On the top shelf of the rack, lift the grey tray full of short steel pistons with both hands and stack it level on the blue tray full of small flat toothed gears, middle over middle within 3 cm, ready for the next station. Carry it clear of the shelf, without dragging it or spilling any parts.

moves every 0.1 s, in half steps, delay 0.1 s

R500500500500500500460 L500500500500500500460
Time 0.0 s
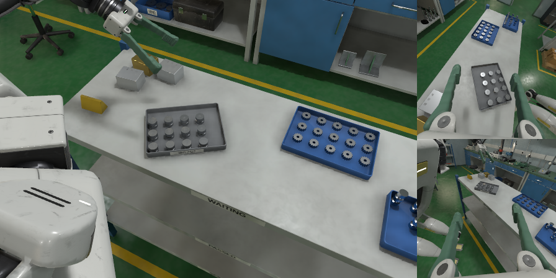C552 R540623269463537585585476547124e551639146 L474632426575561476475493403124e356597397

R497502513500502500460 L497502500500504500460
R492508532498502501460 L494506499500508500460
R487514554497504503500 L492512499503514500460
R484520575498506504460 L487518497503520500460
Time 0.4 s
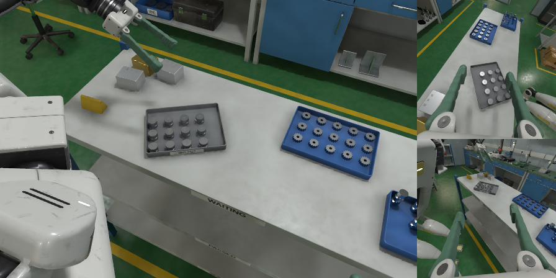C552 R539624276464537585586478546101e554640151 L473633426574562472469494405084e357596398

R480524589498508504460 L485520497503524500460
R477526596497510503460 L483522495503524500460
R476526600497510503460 L483524495503524500471
R477528601497510505460 L481524495503526500500
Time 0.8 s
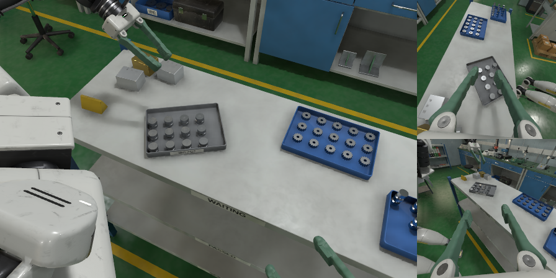C552 R534630296467538587589481542062e560644170 L469638425568562461453496412026e361591400

R477530601497510505464 L481524495504526502500
R478532600497510503500 L483526495504524502500
R477532599497510503500 L483528495501524502500
R477532599498510504500 L482526497501524502500
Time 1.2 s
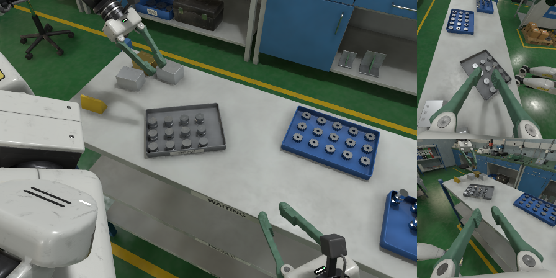C552 R530637318471539587592485537026e561647191 L465644424559564450437497422026e367585404

R478534600498510504500 L482528497503524500500e539476520
R480536599497510503500 L482530497504524502500e542476520
R479536597497510503500 L481532495504524502500
R479536597498510504500 L481532495503526500500
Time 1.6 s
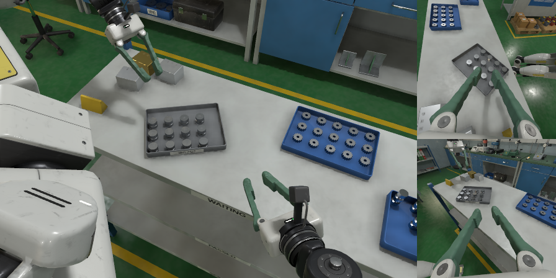C552 R525644340476540588594489531026e559650210 L461650423548565442424498435026e376579408

R477540596497510505500 L482532497503526500500
R479542597495510504500 L482534497504526502500
R481544593497510503500 L482536497504524502500
R481544588498510504500 L483536498503524500500
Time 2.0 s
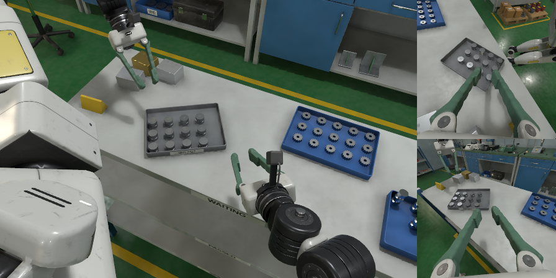C552 R521653361480542588596493526026e552653227 L457657423536567435413499451026e388573411

R481544585498512504500 L483536498503524500500
R481548585498512504500 L483540495504526502500
R481552585498510504500 L483544495504526502500
R483556584497510505500 L483546498506528501500
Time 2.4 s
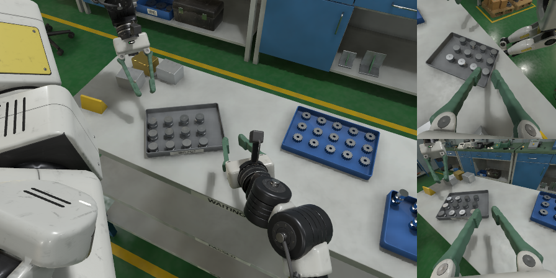C552 R517663379484543589598497519026e543655241 L454666422522569431405499469026e404566413

R485556577495512504500 L483546498504526499500
R488548561497510503500e454510545 L486540499503522500500
R491536543498508501500 L492530499503516500500
R496522524 L494518499503510500500
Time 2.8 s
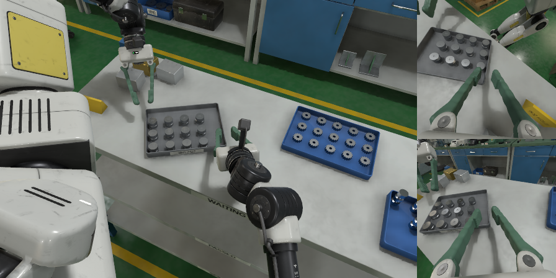C552 R514673393488546588599500513026e534656252 L451675422510570429401500486026e417564415

R500512510 L497508500
R501504502501502502500
R500502500
hold
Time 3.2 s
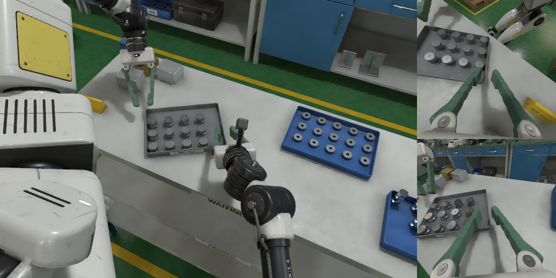C552 R514675394489545589599500512026e533657252 L451676422509571430401500488026e419564415

hold
R499518508 L501520494e508504504
R498536517 L504536489500502500500
R500540518 L503540487
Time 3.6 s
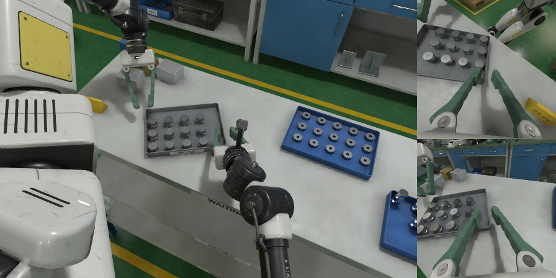C552 R514678396489545589599500512026e532657253 L451680421508571430401500488026e421566416

R500532516e494498508 L502534490e508512506
R499526511e501492507 L501524492e508508504
R499516508e502490506 L501516494e507504502
R500512503 L501512494e504504502
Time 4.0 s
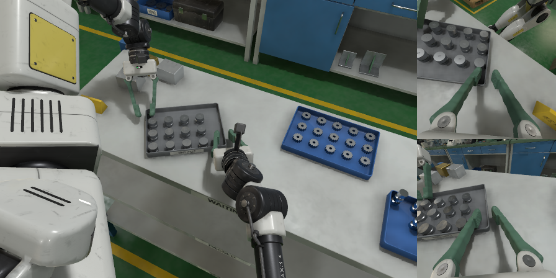C552 R514684399489545589599500512026e531656255 L451685419508570429401500489026e422568417

R500508503 L500508497e503500500
Le503500500
L500502500
hold
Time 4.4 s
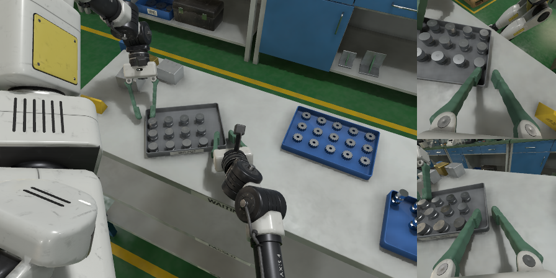C552 R514685399489545589599500512026e531656255 L451687418508571430401500488026e423568417

R500500500500500500474 L500500500500500500474
hold
hold
hold
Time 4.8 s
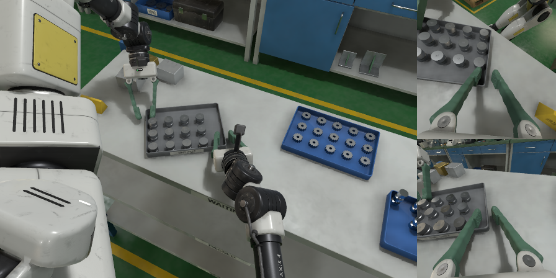C552 R514685399489545589599500512015e531656255 L451687418508571430401500488017e423568417

hold
hold
hold
hold
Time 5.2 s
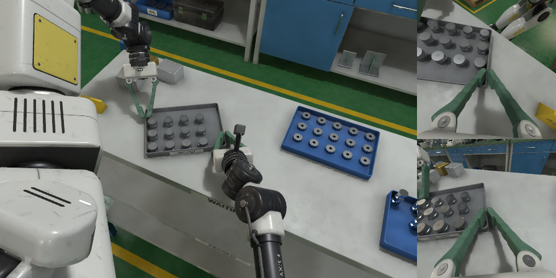C552 R514685399489545589599500512001e531656255 L451687418508571430401500488002e423568417

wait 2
R499494498496500501500 L500494500496500501500
R499488498493500501500e509472511 L500488500494500502500
R500476500494500502500e514460511 L500476500494500502500e510494497
R500464500497500503500e513464510 L500464500496500501500e509484492
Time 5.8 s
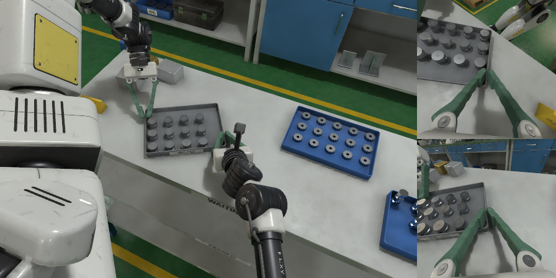C552 R514685400489548587599501512001e532652256 L451686419507569428401499488002e424568417

R497458497 L499458498e506478488
R499456496 L497456497e500478487
R499460496 L499458498
R500470497 L500470500
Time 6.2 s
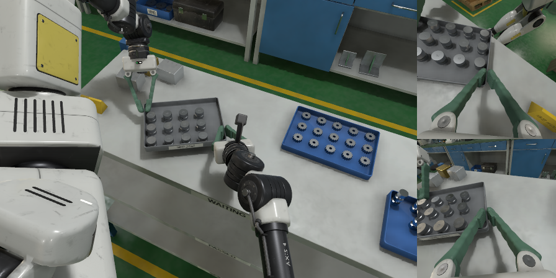C552 R513677399488548587599502512001e534648258 L451678418507569428401498489002e425563414

R502484499 L500482500
hold
R499496498
hold
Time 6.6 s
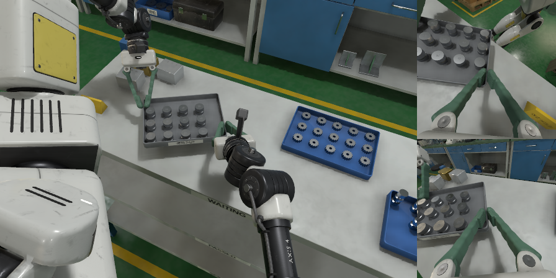C552 R514674400488548587599502512001e534647258 L451675419507569428401498489002e425562413

hold
L499496498496498501500
hold
R499494496
hold
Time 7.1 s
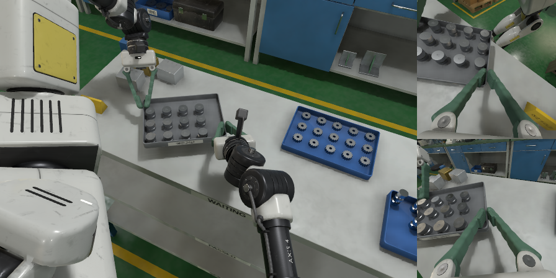C552 R513674400488549587599502512001e534647258 L451676419507568427401498488002e424562414

hold
hold
R502496490498506501500 L505494503498504501500
R506496482498512501500 L513494507498508501500
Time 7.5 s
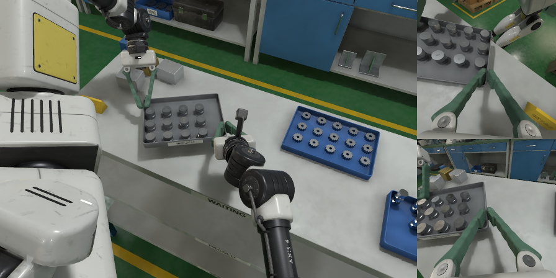C552 R514674399490549587599502510001e535647257 L452675419506568427401498490002e425563414

R511496473500516503500 L523496507498514501500
R515496467501518502500 L530496509498518501500
R517496460500524500500 L540494511498522501500
R517498455498528501500 L547494513500526500500
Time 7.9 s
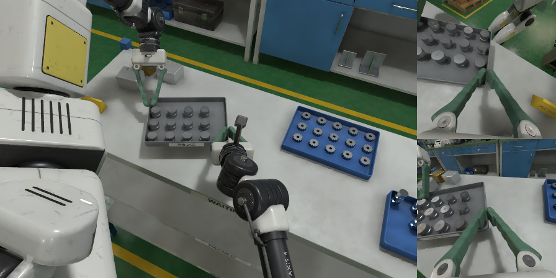C552 R517674392503549587600502495001e537652252 L458675421495567426400498505002e437565415

R516496450500530503500 L551496512500528500500
R515496452501530502500 L554496513500530500500
R513496453500530500500 L559496512500530500500e570532497
R512498454498532501500 L560496510500528500500e561538499
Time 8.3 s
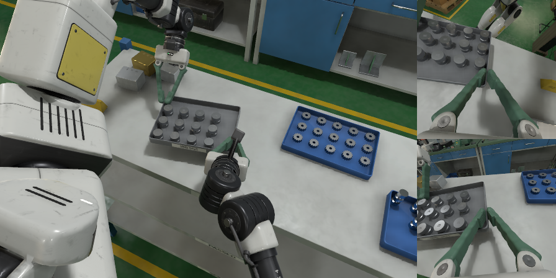C552 R520674382523549584596502472001e538656248 L471675424477568430404498529002e454571413

R509498457500532503500 L559498509500528500500e556540499
R507500458501532502500e486518499 L560500508499528498500e550544498
R507502458500532500500e485514504 L562500503500528500500e549546496
R506504459498532501500e488508510 L564502502498528501500e546550493
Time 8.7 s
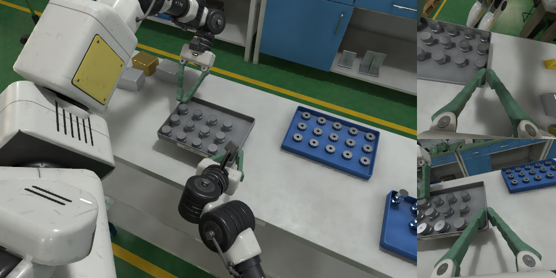C552 R522675373543549576586502450001e535660248 L484676425461568437414498551002e467580412

R504508463500530500500e488504510 L561508502498526501500e546552493
R503512466500528500500e487502513 L558512502500524500500e542554494
R502518470501524502500e492498512 L550516498500522500500e539550491
R502518477500520500500e490500510 L542518497500518500500e535544489
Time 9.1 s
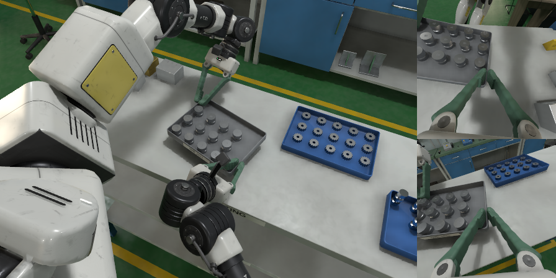C552 R523678366558549565574502433001e533659251 L497679426449567446427499568002e477591409

R500524484500514503500 L527522498500510500500e522536492
R500524490500508503500e494504499 L514524499501504502500e515530496
R498520494500504500500e501500502 L506518501e509520498
R496514495e504500505 L500514500502500499500e504512499
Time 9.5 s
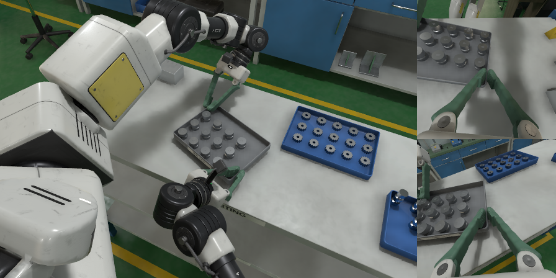C552 R523684364562549561569502428001e532659252 L501685425446567450431499572002e481598408

R497508497502500496500 L498506501502498496500e498496501
R497504497503500495500 L497504500503498495500e498490501
Le499488498
R497498497500500497500
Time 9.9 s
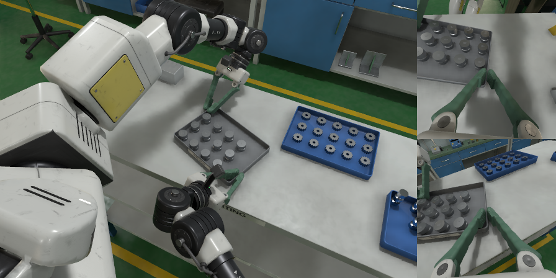C552 R523685364564547561569501428001e533657253 L501687425448569450431500572002e481598408

L500498500
hold
R500500497500500497520 L499502498503500497520
R502502499 L497504500
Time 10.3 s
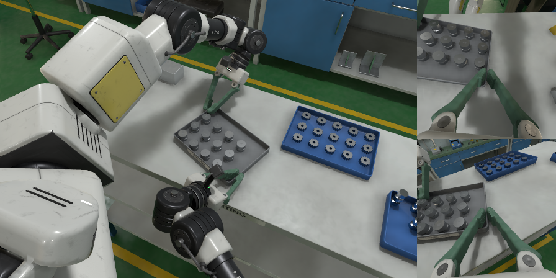C552 R523685364564546561569500427001e533657253 L501687425448570451431500572002e481597408

hold
L500502500
R498500501
R499498498 L502498499
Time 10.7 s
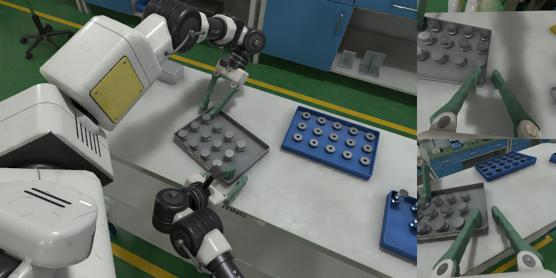C552 R523686364565546561569500427026e533656253 L501687425448570451431500572026e481597408

R499494498 L503496500
R496488495 L503488503
R492478494 L505478506
R490468490 L509466508
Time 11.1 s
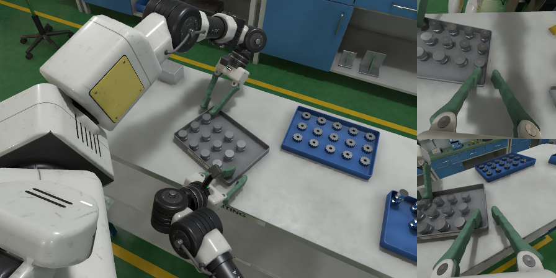C552 R522683363564546561569500428026e533657253 L502684426448570451431500572026e481596408

R488460489 L509460508500498500500
R491470492500496500500 L507468505500492500500
R495482497498492501500 L503482500500484500500
R498488501498486501500 L500486497500474500500
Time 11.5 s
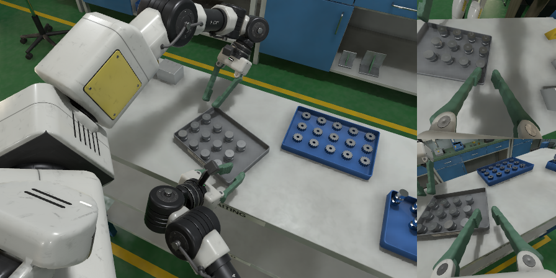C552 R520676361562546563571500430026e533659251 L503678427452571448427500568026e478593409

R497488503498482501500 L499486496500464500500
R496488501498480501500 L499486496500460500500
R496488501497480503500 L500490497500460500500
R497492503497480503500 L502492496500462500500
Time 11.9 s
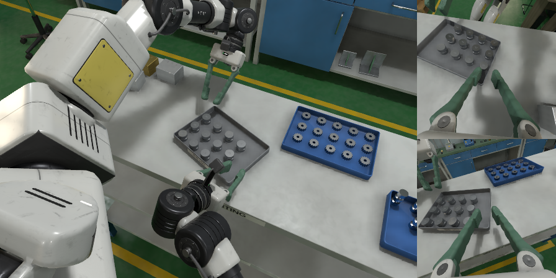C552 R519674362552548570580500440026e533664246 L503675426468571437411499545026e469589414

R497494503498482501500 L502494496499462498500
R496496501498482501500 L502494496499462498500
R496496501498480501500 L500494497500460500500
R496496501497480503500 L500496497500460500500
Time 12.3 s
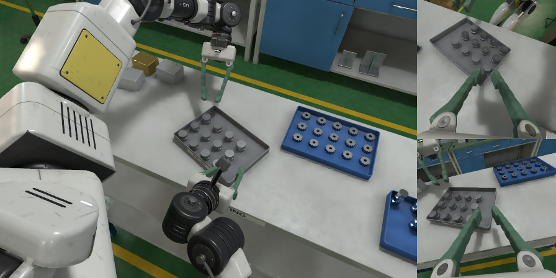C552 R518673362541550576588500453026e532670242 L503674425487570430402500517026e458584417

R497498500497480503500 L503498497500462500500
R496500501498480501500 L502498499500462500500
R498498501497482500500e468528492 L502498499500462500500
R496498501497482500500 L502498499500462500500
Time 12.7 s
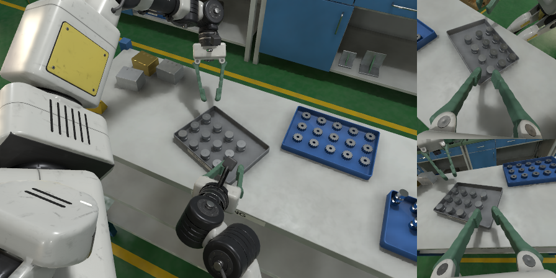C552 R518672362529552580594500466026e525678240 L504674425508570429401499488026e446579419

R493500501497480503500 L502496499502460499500
R496500501497480503500e483506511 L500498497502460499500
R496498501497482500500e508488509 L502498499500462500500
R499498498497482500500 L501498502500462500500
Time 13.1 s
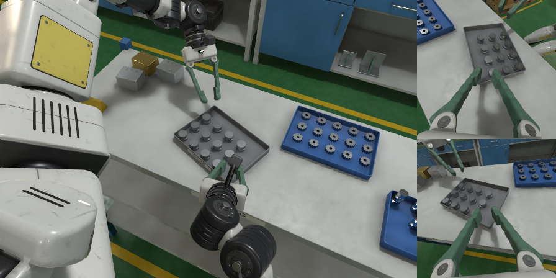C552 R516672362517554582598500480026e521680241 L504673424528571435408500460026e434573419

R497500500496480501500e523478507 L501498502500462500500
R496500501496480501500e541466503 L500498500500462500500
R496500501496480501500e550460498 L500498500500462500500
R497500500496480501500e547462495 L500496500500462500500
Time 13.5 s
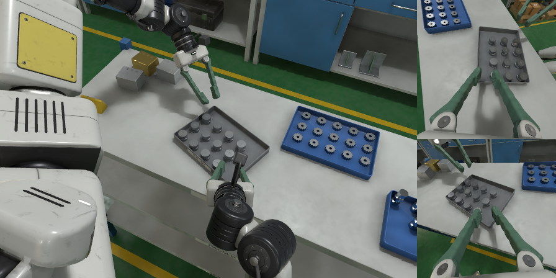C552 R515672362504556583600500495026e528674241 L504673424546571446424500435026e422569417

R497498500497480500500 L500498500500462500500
R497498500497480500500e535468495 L500498500500462500500
R494500499496480501500e539460494 L500498500500462500500
R496498498496480501500 L501498502500460500500
